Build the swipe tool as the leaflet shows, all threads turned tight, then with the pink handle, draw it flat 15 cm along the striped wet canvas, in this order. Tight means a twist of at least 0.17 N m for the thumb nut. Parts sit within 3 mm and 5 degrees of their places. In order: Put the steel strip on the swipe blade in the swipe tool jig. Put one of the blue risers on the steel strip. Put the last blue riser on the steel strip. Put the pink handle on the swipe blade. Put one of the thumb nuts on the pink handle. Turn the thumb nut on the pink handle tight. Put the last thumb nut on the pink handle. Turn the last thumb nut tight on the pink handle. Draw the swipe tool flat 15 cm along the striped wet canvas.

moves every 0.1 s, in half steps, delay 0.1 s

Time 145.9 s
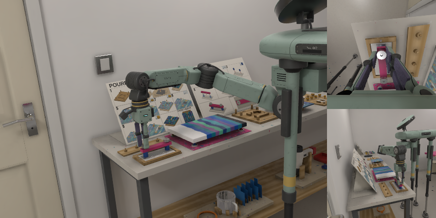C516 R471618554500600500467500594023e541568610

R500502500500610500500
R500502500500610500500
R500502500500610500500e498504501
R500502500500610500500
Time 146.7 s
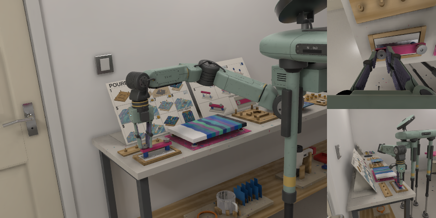C516 R471619554500600500596500527023e542565610

R500502500500610500500
R500502500500604500500e502490495
R500502500500566500500
hold
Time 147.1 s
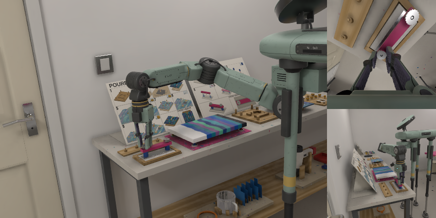C516 R471619554500600500589500453023e543563609

R500502500500504500500
hold
hold
R500502500500498500510
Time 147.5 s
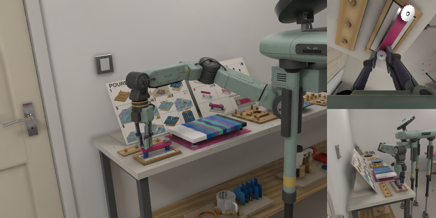C516 R471619554500600500586500449023e543563609

R500502500500498500508
R500500500
hold
R500498500500492500500
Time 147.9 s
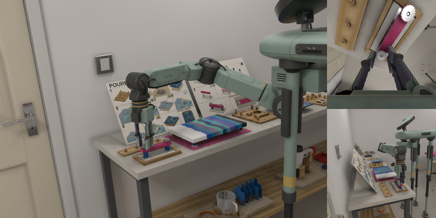C516 R471619554500600500586500450032e543563609

R500500500500454500500
R500500500500414500500
R500500500500396500500
R500500500500390500500
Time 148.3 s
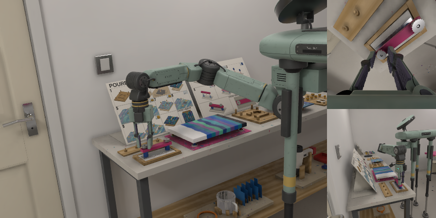C516 R471619554500600500599500490031e542564609

R500500500500388500500
R500500500502388499500
R500502500500390500500
R500500500500388500500
